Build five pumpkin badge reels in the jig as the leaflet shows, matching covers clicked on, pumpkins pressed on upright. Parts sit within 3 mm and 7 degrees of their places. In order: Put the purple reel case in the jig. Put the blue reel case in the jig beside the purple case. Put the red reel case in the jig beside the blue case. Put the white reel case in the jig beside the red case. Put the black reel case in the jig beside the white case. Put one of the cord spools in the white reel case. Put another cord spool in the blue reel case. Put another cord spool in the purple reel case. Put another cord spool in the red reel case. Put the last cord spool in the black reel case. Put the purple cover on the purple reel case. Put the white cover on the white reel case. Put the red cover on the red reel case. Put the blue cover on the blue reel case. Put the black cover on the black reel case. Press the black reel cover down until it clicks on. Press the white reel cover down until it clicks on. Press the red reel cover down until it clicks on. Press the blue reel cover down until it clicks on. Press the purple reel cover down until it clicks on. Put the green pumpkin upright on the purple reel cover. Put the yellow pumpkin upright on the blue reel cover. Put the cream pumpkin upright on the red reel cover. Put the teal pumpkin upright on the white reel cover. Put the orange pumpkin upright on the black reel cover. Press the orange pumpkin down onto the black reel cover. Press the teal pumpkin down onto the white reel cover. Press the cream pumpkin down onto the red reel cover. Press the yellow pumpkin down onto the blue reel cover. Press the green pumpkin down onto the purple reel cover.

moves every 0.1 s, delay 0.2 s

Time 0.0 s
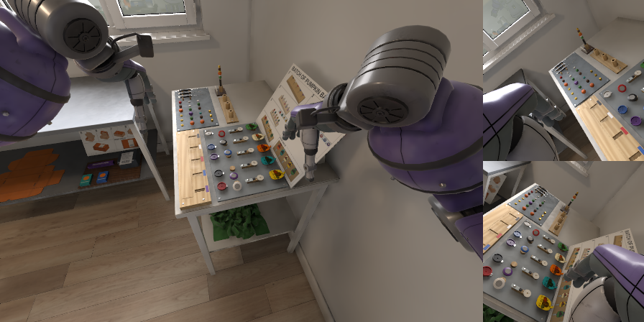C546 R526574323500600500483500598096t515488623i521606624m504606625r487607622e588572288 L444565347500600500517500402096t515512623i521394624m504394625r487393622e399550276 E490546

hold
E509502
E531507
E562515
E596523
E623530
E641534
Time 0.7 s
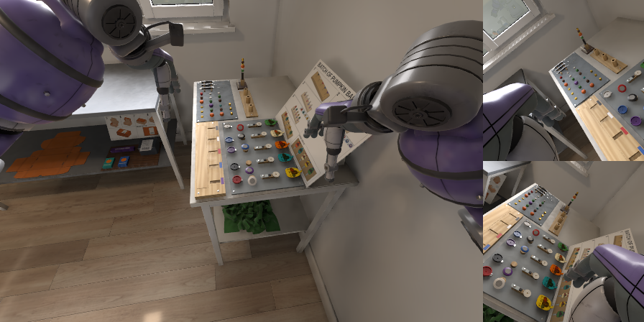C549 R539573318500600500498500600096t515488623i521606624m504606625r487607622e596572274 L463564354500600500502500400096t515512623i521394624m504394625r487393622e408550291 E499548

E647535
E639533
E620529
E591522
E555513
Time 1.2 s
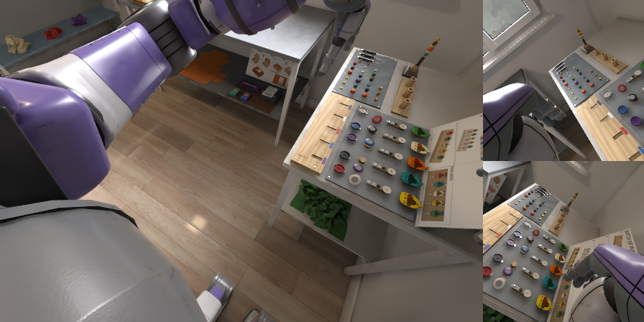C559 R586570269500600500565500576096t515488623i521606624m504606625r487607622e599568198 L553561347500600500435500424096t515512623i521394624m504394625r487393622e470547337 E540558

hold
hold
hold
hold
hold
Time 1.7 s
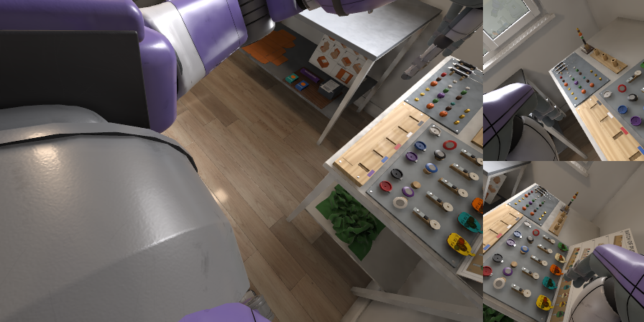C562 R593569246500600500582500557096t515488623i521606624m504606625r487607622e587567175 L580560330500600500418500443096t515512623i521394624m504394625r487393622e497546341 E555562

hold
R500501500 L500501500
R500506500e501505500 L500507500e503512498
R500515500499500501500e504512500 L500517500499500501500e508528497
R500523500e506518499 L501525500e511539497
R501526500e506519496 L501526501e509540497
R500524500e506518496 L500523500e508536497
R500522500e506517498 L499521500e508533498
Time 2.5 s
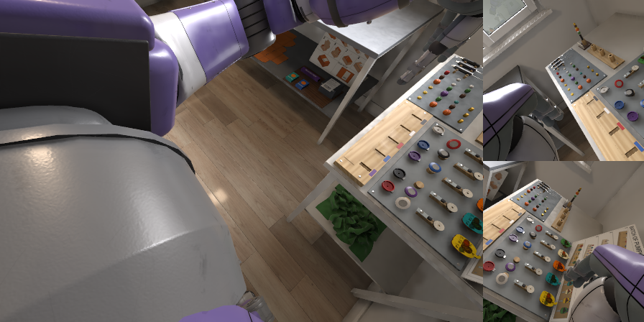C562 R591570244499600499582501557096t515488623i521606624m504606625r487607622e586567173 L579562329499600499418498443096t515512623i521394624m504394625r487393622e497551338 E555562

R500521501e506518500 L500520500e508531498
R501524501499500501500e504522501 L500520500e508530498
R501526500499500502500e502524501 L500518500e507528497
R500527500499500503500e501524500 L500517500501500500500e508528497
R499524499499500502500e502523502 L500514499e510528496
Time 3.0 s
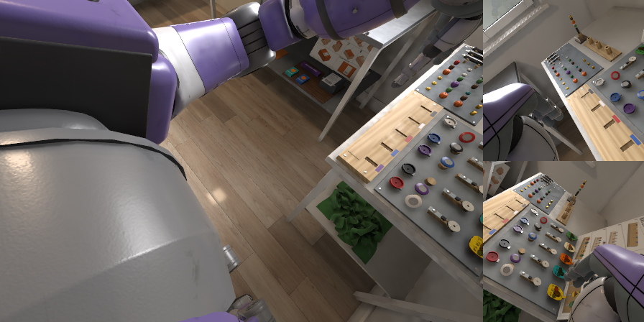C562 R587570242499600498582502557096t515488623i521606624m504606625r487607622e585565169 L575561326499600499418499443096t515512623i521394624m504394625r487393622e498556335 E555562

R500515499499500501500e504517505 L500508499501500499500e510522495
R500503499500500500500 L501510500499500501500e496502501
hold
L500511500
hold
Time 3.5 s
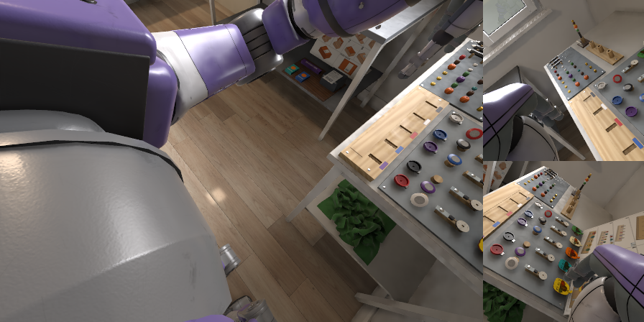C562 R586572241497600498582504557096t515488623i521606624m504606625r487607622e584565168 L574558325501600500418501443096t515512623i521394624m504394625r487393622e500558333 E555562

hold
hold
B500502497
B500504493
L500500500 B499507489
B499510486
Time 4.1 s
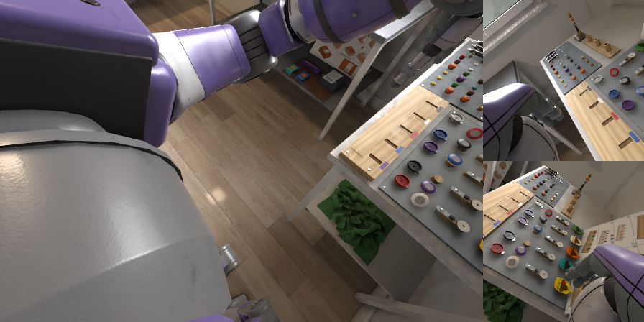C562 R586572241497600498582504557096t515488623i521606624m504606625r487607622e584565168 L574560325500600499418499443096t515512623i521394624m504394625r487393622e498558333 E555562

R499500501 B499513482
B499515478
B498517475
B498518472
B498521468
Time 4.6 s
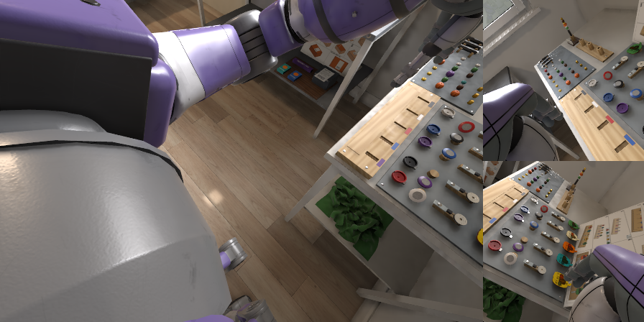C562 R586572241497600498582504557096t515488623i521606624m504606625r487607622e584565168 L574560325499600499418499443096t515512623i521394624m504394625r487393622e498558333 E555562

B499524465
B499526462
B498527459
B498528456
B498531454
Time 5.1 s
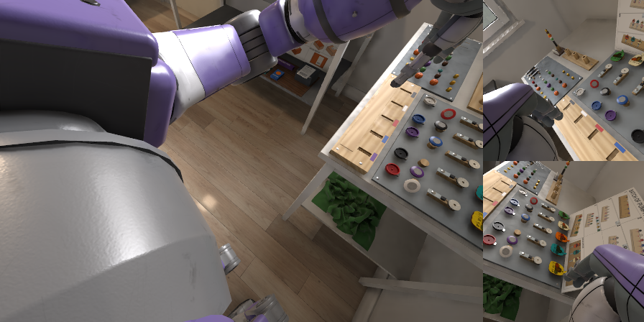C562 R586572241497600498582504557096t515488623i521606624m504606625r487607622e584565168 L574560325499600499418499443096t515512623i521394624m504394625r487393622e498558333 E555562

B498533451
B498534449
B498536445
B498536446
B498538443
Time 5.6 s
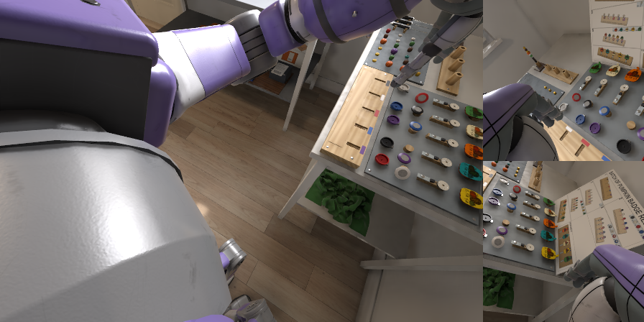C562 R586572241497600498582504557096t515488623i521606624m504606625r487607622e584565168 L574560325499600499418499443096t515512623i521394624m504394625r487393622e499558333 E555562

B498539442
B498539441
B498539440
B498540439
B498542437
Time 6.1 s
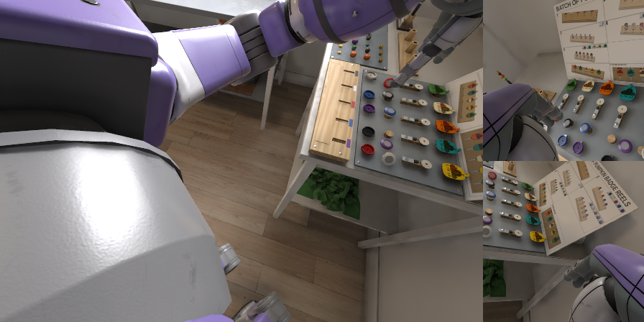C562 R586572241497600498582504557096t515488623i521606624m504606625r487607622e584565168 L574560325499600499418499443096t515512623i521394624m504394625r487393622e499558333 E555562

B498542438
B498542438
B498541439
B498542437
B498541438
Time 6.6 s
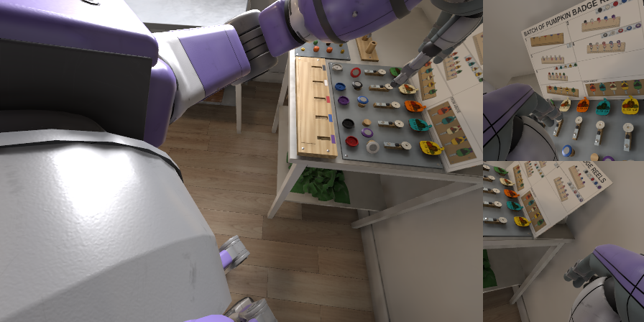C562 R586572241497600498582504557096t515488623i521606624m504606625r487607622e584565168 L574560325499600499418499443096t515512623i521394624m504394625r487393622e499558333 E555562

B498540439
B498539441
B499538443
B498538443
B498537445
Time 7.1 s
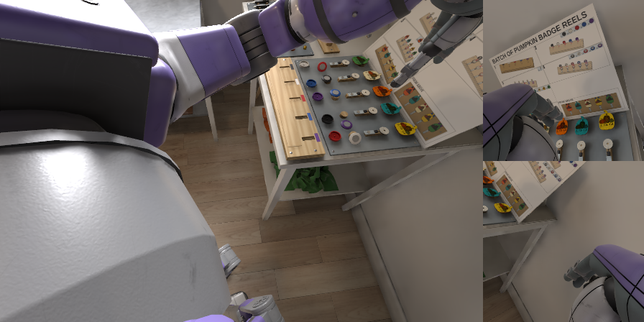C562 R586572241497600498582504557096t515488623i521606624m504606625r487607622e584565168 L574560325499600499418499443096t515512623i521394624m504394625r487393622e499558333 E555562

B498535447
B498534449
B498532451
B498531454
B498529456
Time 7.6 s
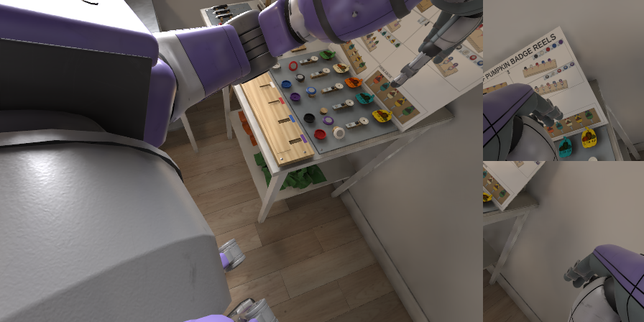C562 R586572241497600498582504557096t515488623i521606624m504606625r487607622e584565168 L574560325499600499418499443096t515512623i521394624m504394625r487393622e499558333 E555562

B498527459
B499525463
B499523465
B498521468
B498518472
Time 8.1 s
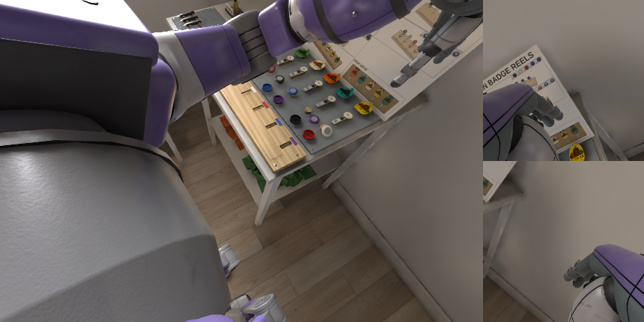C562 R586572241497600498582504557096t515488623i521606624m504606625r487607622e584565168 L574560325499600499418499443096t515512623i521394624m504394625r487393622e499558333 E555562

B499516476
B499514479
B499512482
B499509486
B499507490
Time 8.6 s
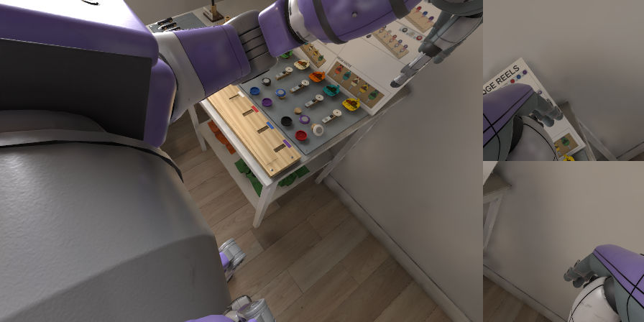C562 R586572241497600498582504557096t515488623i521606624m504606625r487607622e584565168 L574560325499600499418499443096t515512623i521394624m504394625r487393622e498558333 E555562

B499504494
hold
B500502500
B500505500
B500508500
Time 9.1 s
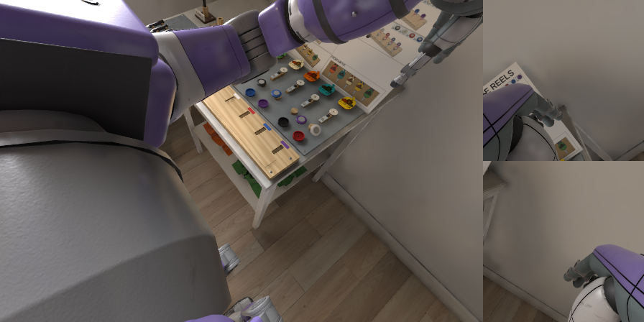C562 R586572241497600498582504557096t515488623i521606624m504606625r487607622e584565168 L574560325500600499418499443096t515512623i521394624m504394625r487393622e499558333 E555562

B500511500
B501515500
B501518500
B500521500
B500523500
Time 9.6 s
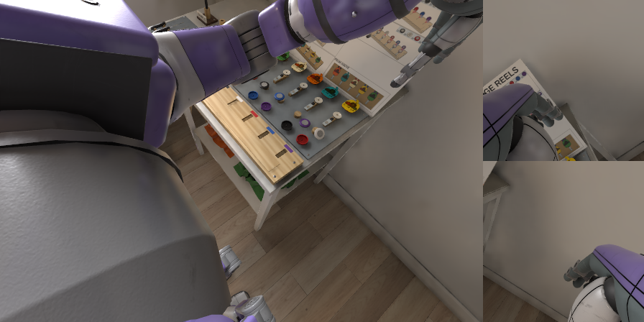C562 R586572241497600498582504557096t515488623i521606624m504606625r487607622e584565169 L574560325499600499418499443096t515512623i521394624m504394625r487393622e498558333 E555562

B500526500
B500529500
B500531500
B500533500
B500535500
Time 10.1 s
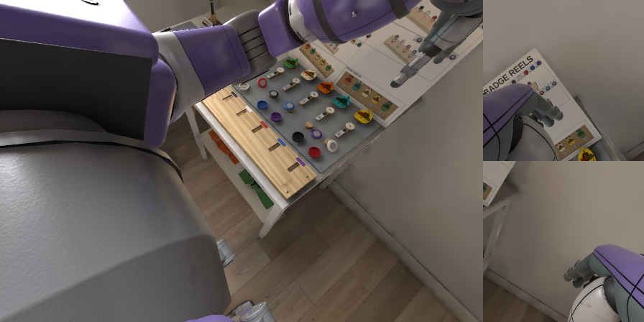C562 R586572241497600498582504557096t515488623i521606624m504606625r487607622e584565169 L574560325499600499418499443096t515512623i521394624m504394625r487393622e498558333 E555562

B500537500
B501538500
B501539501
B500539501
B500539500
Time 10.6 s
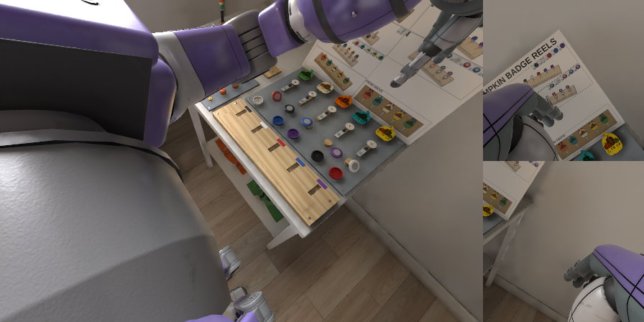C562 R586572241497600498582504557096t515488623i521606624m504606625r487607622e584565168 L574560325499600499418499443096t515512623i521394624m504394625r487393622e499558333 E555562

B500540500
B500540500
B500539500
B501539500
B501538500
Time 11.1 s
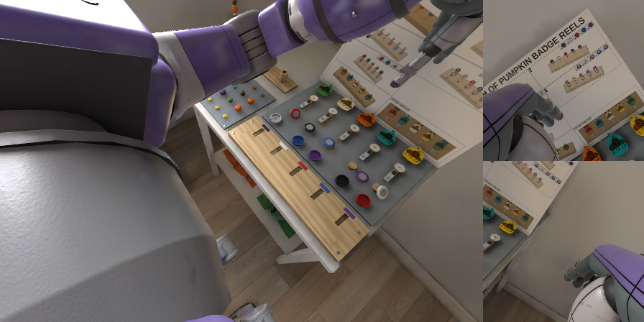C562 R586572241497600498582504557096t515488623i521606624m504606625r487607622e584565168 L574560325499600499418499443096t515512623i521394624m504394625r487393622e498558333 E555562

B500537500
B500536500
B500534500
B500532500
B500529500
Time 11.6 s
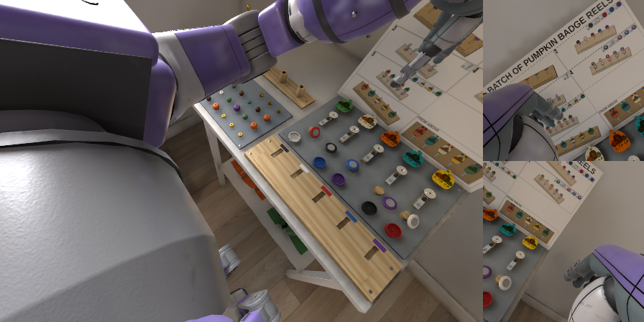C562 R586572241497600498582504557096t515488623i521606624m504606625r487607622e584565168 L574560325500600499418499443096t515512623i521394624m504394625r487393622e499558333 E555562

B500527501
B500524501
B501522500
B501519500
B500516500
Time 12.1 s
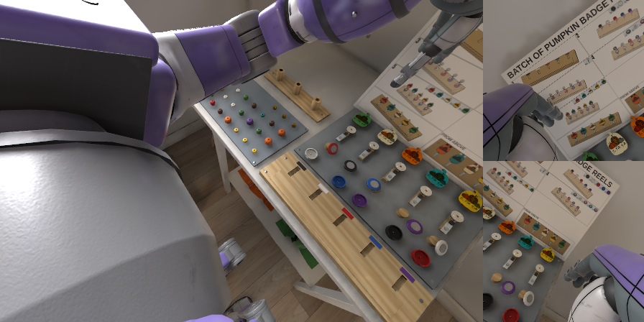C562 R586572241497600498582504557096t515488623i521606624m504606625r487607622e584565168 L574560325500600499418499443096t515512623i521394624m504394625r487393622e499558333 E555562

B500513500
B500510500
B500506500
hold
hold
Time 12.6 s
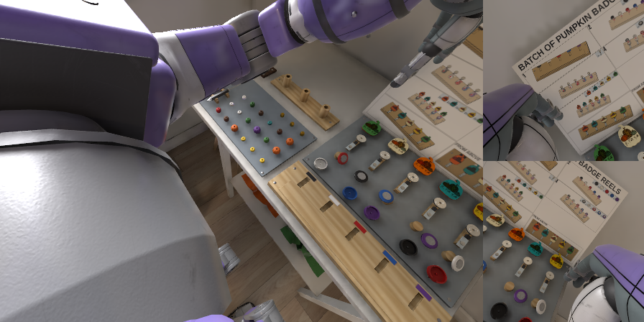C562 R586572241497600498582504557096t515488623i521606624m504606625r487607622e584565168 L574560325500600499418499443096t515512623i521394624m504394625r487393622e499558333 E555562

hold
hold
hold
E495499
E476495
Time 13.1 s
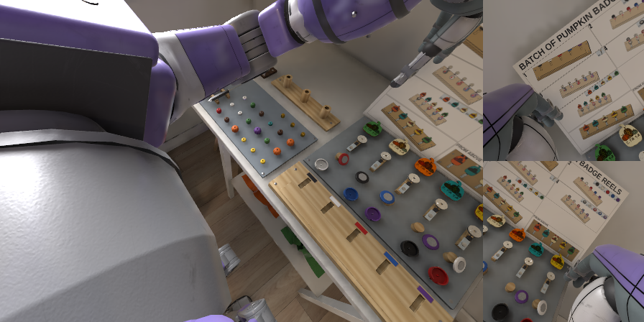C562 R586572241497600498582504557096t515488623i521606624m504606625r487607622e584565169 L574560325499600499418499443096t515512623i521394624m504394625r487393622e498558333 E555562

E445488
E411481
E382474
E365470
E363470
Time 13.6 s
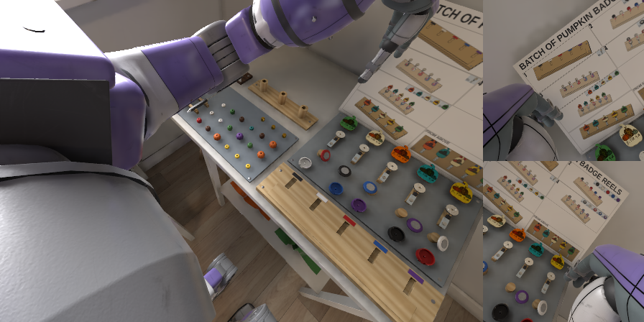C560 R583573257497600497571504571096t515488623i521606624m504606625r487607622e594566185 L556561337500600499429499429096t515512623i521394624m504394625r487393622e481559331 E545560

E377473
E403479
E439487
hold
hold
